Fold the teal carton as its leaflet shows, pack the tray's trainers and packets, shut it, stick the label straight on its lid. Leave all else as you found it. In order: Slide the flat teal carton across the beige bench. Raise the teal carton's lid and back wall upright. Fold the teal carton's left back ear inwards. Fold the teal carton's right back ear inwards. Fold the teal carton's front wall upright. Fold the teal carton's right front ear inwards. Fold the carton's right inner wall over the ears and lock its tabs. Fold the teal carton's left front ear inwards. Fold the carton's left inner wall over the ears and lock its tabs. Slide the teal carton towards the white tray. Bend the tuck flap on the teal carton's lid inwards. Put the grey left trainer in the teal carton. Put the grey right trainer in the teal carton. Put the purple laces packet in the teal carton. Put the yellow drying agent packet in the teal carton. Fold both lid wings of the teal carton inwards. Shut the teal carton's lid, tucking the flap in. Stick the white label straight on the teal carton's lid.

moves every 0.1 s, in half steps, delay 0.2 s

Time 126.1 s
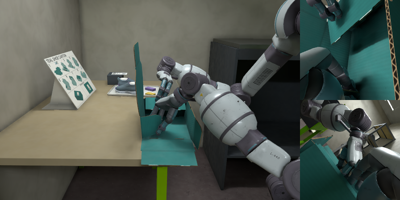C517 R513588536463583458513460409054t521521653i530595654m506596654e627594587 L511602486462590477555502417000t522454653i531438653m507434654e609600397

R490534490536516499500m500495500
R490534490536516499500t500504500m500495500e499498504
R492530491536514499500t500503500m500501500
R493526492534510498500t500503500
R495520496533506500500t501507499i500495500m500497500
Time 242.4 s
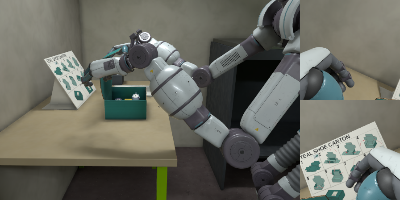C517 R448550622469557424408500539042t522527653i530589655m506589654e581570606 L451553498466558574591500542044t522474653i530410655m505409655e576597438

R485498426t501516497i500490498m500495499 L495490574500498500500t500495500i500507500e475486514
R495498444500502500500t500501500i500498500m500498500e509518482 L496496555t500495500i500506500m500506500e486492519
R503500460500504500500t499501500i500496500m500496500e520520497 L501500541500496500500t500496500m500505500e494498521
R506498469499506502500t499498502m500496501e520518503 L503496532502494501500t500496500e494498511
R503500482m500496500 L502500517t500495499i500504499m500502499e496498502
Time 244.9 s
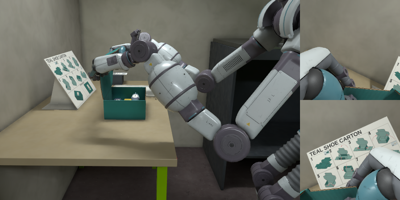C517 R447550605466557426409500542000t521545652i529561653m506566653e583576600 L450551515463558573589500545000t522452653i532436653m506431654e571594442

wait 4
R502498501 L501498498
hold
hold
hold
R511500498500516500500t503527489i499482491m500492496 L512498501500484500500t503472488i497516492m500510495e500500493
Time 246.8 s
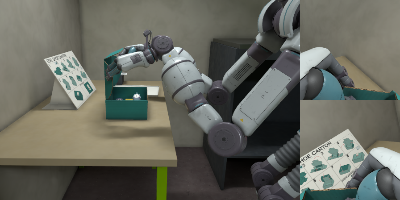C517 R460550602432557454444500583000t521544653i529562654m506566654e603593595 L463551519430557543552500585001t521453652i529434654m506429655e570593448

R530506460500512500500i500496499m500499500e525512504 L529506542500486497500t501497499
R529510459498508499500t501502500m500500501e524512501 L525510544500492500500
R527514458497504500500t500502500 L526512545500496503500i500503499m500501500
R524518458498500503500m500501500 L525518539502500504500i500503499
R525526464497498508500 L526524535505502506500
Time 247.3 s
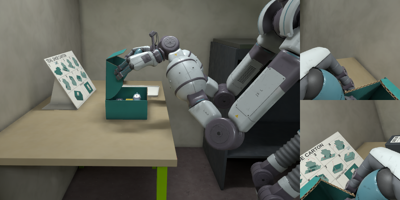C517 R468551593426556463455500589003t523541653i529564655m506565654e610597593 L471552528425556534541500591000t522454653i530433654m506433653e572594460

R529534474494498511500 L530532523506502509500
R534544485492496511500 L535542514506502512500t499496499e542528474
R533552493492496511500 L534548508505502514500e545528464
R529556494492496511500e576526492 L531552506506502512500e548528463
R525558496493496510500e575518507 L526554505506504512500e548526466
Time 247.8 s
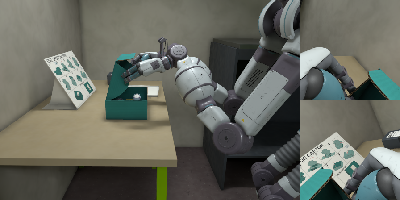C517 R477557589420546461456499590008t521539654i530569656m506566654e625605586 L479559532419546536541500591004t521456653i530430655m506433654e581600457

R521560498493496510500e570514510 L520556503506504509500e545522464
R517556498494496508500 L518554503506504509500e540518467
R511552498494496508500 L514548501504502508500e533514473
R506536499 L507534500t504494499
L500518503501502498500
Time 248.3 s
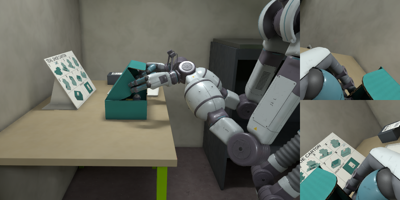C517 R484568590416534459455498589008t519539654i530568656m506566654e642610585 L486569532414534538541501591004t520456653i530430655m506433654e592605449

L496508505
Rt504506499
Rt504507499i499489496 Lt504494499i499508498m500501500
R496514495498498499500t504508498i499488495m500499499 L499512504500502500500t504493498
R498520496499498502500 L501518506500502503500m500502499
R501524496499498504500 L502524504499504504500
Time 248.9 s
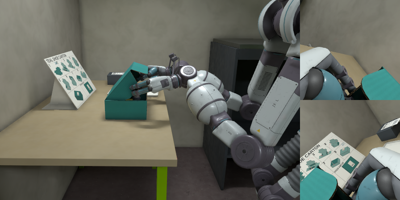C517 R484570590415532458455499589007t520539654i530568656m506565654e644610585 L486571532414533538541500591003t521455653i530430655m505433654e593606448

R501522496499498504500 L499522504499504504500i500509497
L499518504
R497510498
hold
hold
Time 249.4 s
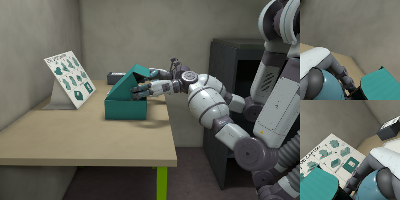C517 R485573590414529458456497590006t520540653i530568656m506565653e647611582 L487574532412528539541502591003t521455653i531430655m505434653e596607445

Rt504507499i499487496 Lt502494499i499507498m501500500
Lt501498500i500502499m501500500
Lt500501500i500499500m500499500
hold
Lm499499500
Lt500501500i500499500m500498500
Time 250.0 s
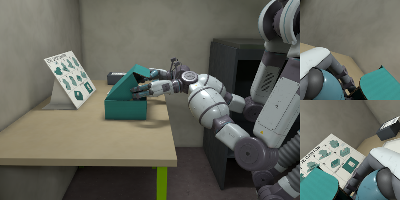C517 R485573590414529458456497590006t521540653i529568656m506565653e647611582 L487574532413529539541502591006t521457653i531428655m506433654e596607446

Lt500503500i500497500m500497500
Lt501505499i500494499m500493500
Lt501504500i499495499
Lt500501500m500495501
L500502500t500501500i499497499m500496501
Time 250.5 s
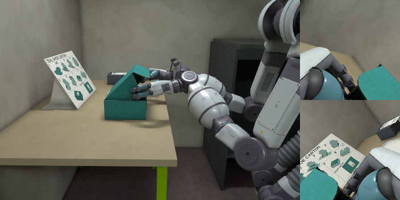C517 R485573590414529458456497590006t521540653i529568656m506565653e647611582 L487574532413529540542502591016t521461653i531423655m505426653e596607445

L514500501t500504500i499495499m500494501
R497504498501496498500 L533500500t500507500i499491499m500491500e514504495
R497504498 L551498499t500510500i499489499m500489499e523508490
L559498495t500511500i499487499m501487499e531510486
Ri500487495 L562498481t500511500i500491501m500488500e537510478
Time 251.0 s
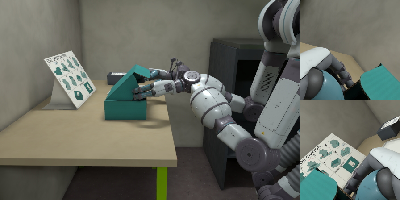C517 R485573590414529458455497589004t521542653i529567656m506565653e647611583 L493574532413530540542502591034t521468653i529412653m505415654e598608444

L558496463t500511500i501493501m500490500e539508462
L541492433t500511500i501494501m500491500e534500435
L520486407498500499500t500512500i501492500m500491500e523492412
L501474413496506495500t500512500i500490500m500490500e503484417
L488462436491512488500t500510500i500491500m500491500e479480434
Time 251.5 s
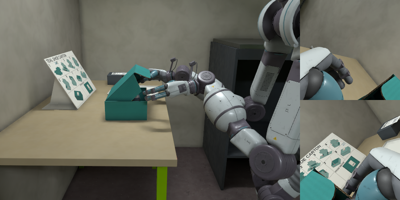C517 R485573590414529457455497589004t522541653i531566656m506565653e647611583 L505572519413530540542502591066t521485653i530398654m506398654e607608431

L478448466488518483500e452476461
L472440484483522480500e430472480
L468436493482524477500e418468493
Rt501506498 L466436495482526477500e411462498
L465436496484526475500e406456502
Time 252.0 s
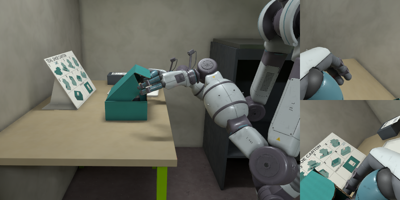C517 R485573590414529457455497589004t522541653i531566655m506565653e647611583 L501560510427547549557504582085t521495653i530389654m506389654e595602421

L467436497482526477500e405452506
L468438503482526477500e406448512
L470446510480526477500
L474454518478526479500
L477462528479526482500
